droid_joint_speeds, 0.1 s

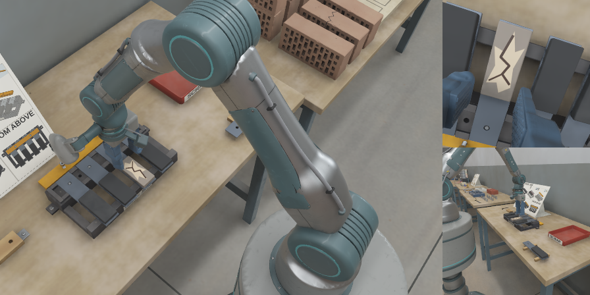R joints 2 36 110 0 34 5, 544 -18 94, -1 0 -100, 13 99 0, 45. Torso joints 252. Base. Camera 64 423 1093, 24 -51 -83, -85 -52 6

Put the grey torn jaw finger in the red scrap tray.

[0.00, 0.22, 0.00, 0.00, -0.21, 0.00, 0.50, 0.000, 0.000, 0.000, 0.00]
